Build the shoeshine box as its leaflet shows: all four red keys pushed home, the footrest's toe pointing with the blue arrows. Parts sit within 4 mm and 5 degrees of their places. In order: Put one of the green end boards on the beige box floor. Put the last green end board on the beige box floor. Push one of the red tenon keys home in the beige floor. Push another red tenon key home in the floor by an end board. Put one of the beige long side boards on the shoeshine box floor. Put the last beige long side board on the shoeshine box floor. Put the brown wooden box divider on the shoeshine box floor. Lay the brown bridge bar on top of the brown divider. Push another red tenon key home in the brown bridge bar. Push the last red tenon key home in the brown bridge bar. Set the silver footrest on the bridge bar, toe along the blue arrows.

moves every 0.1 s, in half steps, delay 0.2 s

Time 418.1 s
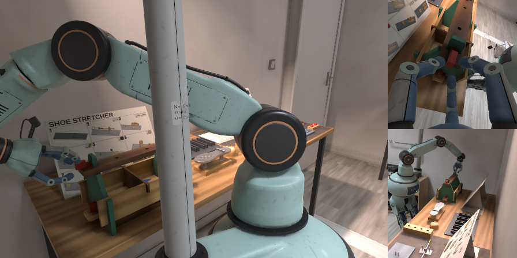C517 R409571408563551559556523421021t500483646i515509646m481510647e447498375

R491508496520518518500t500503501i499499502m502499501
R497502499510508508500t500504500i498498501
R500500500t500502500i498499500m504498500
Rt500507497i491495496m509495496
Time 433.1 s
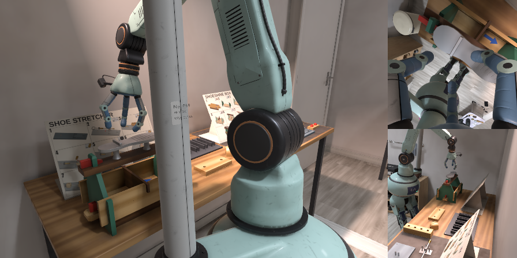C517 R446544430484597484572523565070t500457646i538521646m463521646e520445388

R538472475
R517488490
hold
hold
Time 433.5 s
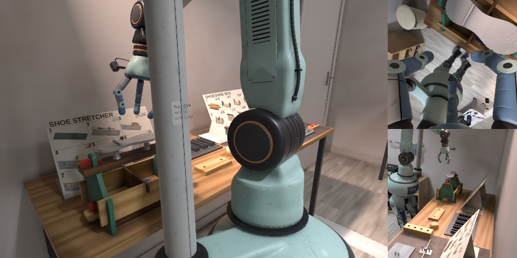C517 R457535423484597484572523565070t500457646i538521646m463521646e530443380

hold
hold
hold
hold
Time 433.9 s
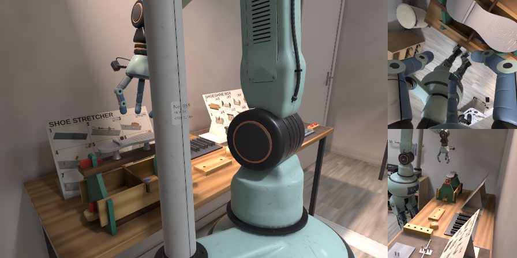C517 R458535423484597483572523565070t500457646i538521646m463521646e529443380

hold
hold
hold
hold
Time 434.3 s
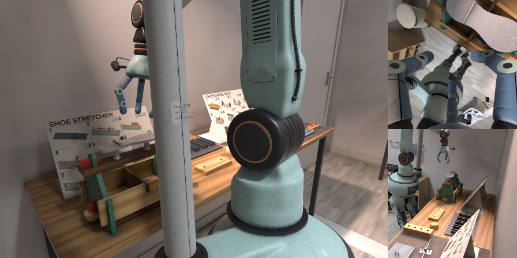C517 R458535423484597483572523565070t500457646i538521646m463521646e529443380

hold
hold
